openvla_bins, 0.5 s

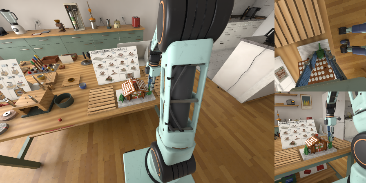R 102 -40 694, 0 69 72, 27 69 -67, 33. Base. Camera 1387, 0 -70 -72

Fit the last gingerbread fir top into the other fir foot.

128 132 132 128 128 128 44 128 128 128
